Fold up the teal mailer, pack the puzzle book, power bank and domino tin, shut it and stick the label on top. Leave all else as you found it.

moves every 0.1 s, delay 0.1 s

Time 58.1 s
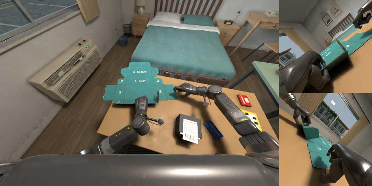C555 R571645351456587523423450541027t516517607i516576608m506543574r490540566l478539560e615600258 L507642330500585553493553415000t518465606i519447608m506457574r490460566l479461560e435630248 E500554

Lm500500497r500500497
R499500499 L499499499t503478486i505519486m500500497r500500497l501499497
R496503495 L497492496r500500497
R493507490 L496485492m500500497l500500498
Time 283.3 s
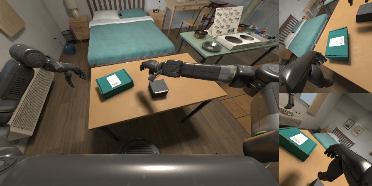C555 R510605362480594528445466576064t515507624i521587625m504586625r487587622l473589609e606556300 L411601343495599487463486408064t515493625i521414625m504413625r487414622l473411609e373581263 E500554

done
